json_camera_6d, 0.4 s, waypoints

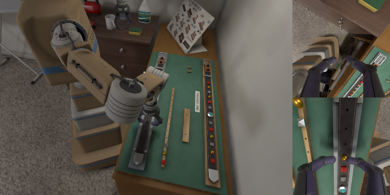R 10 129 823, -4 65 76, -98 -18 10, 24, tips 0 -21 130, 0 20 130. L -151 -458 1098, -5 65 76, 95 -21 24, 25, tips 0 21 146, 0 -20 147. Base. Camera 757, 4 -65 -76
{"right": {"position": [0.010, 0.129, 0.823], "rotation": [-0.207, 0.740, -0.640, -0.977, -0.183, 0.105], "gripper": 0.024, "thumb": [0.000, -0.021, 0.130], "index": [0.000, 0.020, 0.130]}, "left": {"position": [-0.151, -0.458, 1.098], "rotation": [-0.314, -0.731, 0.605, 0.948, -0.211, 0.237], "gripper": 0.025, "thumb": [0.000, 0.021, 0.146], "index": [0.000, -0.020, 0.147]}, "base": [0.000, 0.000, 0.000]}

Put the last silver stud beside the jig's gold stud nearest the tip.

{"right": {"position": [0.059, 0.175, 0.783], "rotation": [-0.208, 0.739, -0.641, -0.977, -0.184, 0.105], "gripper": 0.025, "thumb": [0.000, -0.021, 0.130], "index": [0.000, 0.020, 0.130]}, "left": {"position": [-0.151, -0.457, 1.098], "rotation": [-0.314, -0.731, 0.606, 0.948, -0.211, 0.237], "gripper": 0.025, "thumb": [0.000, 0.021, 0.146], "index": [0.000, -0.020, 0.147]}, "base": [0.000, 0.000, 0.000]}
